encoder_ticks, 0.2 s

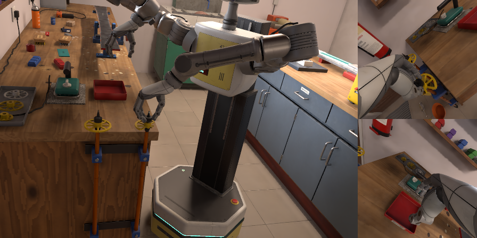R joints 93 88 -63 137 -97 99 -82, 429 -281 1056, 0 0 -100, 86 -50 0, 63, tips 12 11 134, 25 90 135, 6 91 135, -11 91 131. L joints 106 59 -105 104 -87 33 -154, 595 70 954, 0 0 -100, -74 68 0, 19, tips 16 -33 133, 25 -67 135, 6 -69 135, -11 -66 132. Torso joints 633. Base. Camera 1332 740 1450, -72 -53 -44, -64 76 14
3108,3049,1335,3609,941,3180,1115,63,12,11,134,25,90,135,6,91,135,-11,91,131,3253,2720,855,3232,1056,2429,300,19,16,-33,133,25,-67,135,6,-69,135,-11,-66,132,633,0,0,2048

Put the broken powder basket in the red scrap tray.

3108,3049,1335,3609,941,3179,1115,63,12,12,134,25,90,135,6,91,135,-11,91,131,3273,2713,842,3243,1013,2438,391,3,18,-61,122,23,-52,129,6,-60,132,-11,-65,131,633,0,0,2048
